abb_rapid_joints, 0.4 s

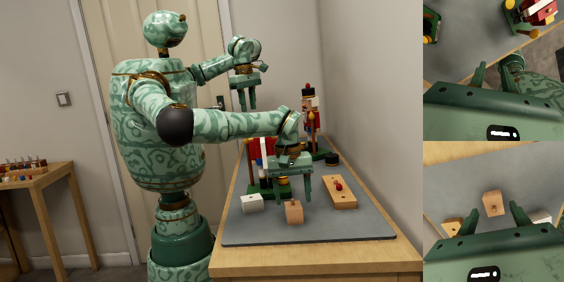R joints 74 61 -82 102 105 -96 156, 461 -340 875, 0 0 -100, -100 -7 0, 68. L joints 112 14 -87 113 141 -110 88, 350 1 1087, 0 0 -100, -72 -70 0, 33. Torso joints 328. Base. Camera 434 -1159 1255, -20 95 -23, 97 17 -15
T_ROB_R: MoveAbsJ [73.8,61.3,-82.0,101.6,105.1,-95.7,155.8], vmax, fine, tool0;
T_ROB_R: g_MoveTo 68.0;
T_ROB_L: MoveAbsJ [111.9,14.2,-87.3,112.6,140.9,-109.9,88.5], vmax, fine, tool0;
T_ROB_L: g_MoveTo 33.5;
Set_torso [327.9];
Set_base [0.0,0.0,0.0];

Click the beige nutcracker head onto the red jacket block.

T_ROB_R: MoveAbsJ [70.2,60.1,-82.2,99.2,101.2,-91.0,153.2], vmax, fine, tool0;
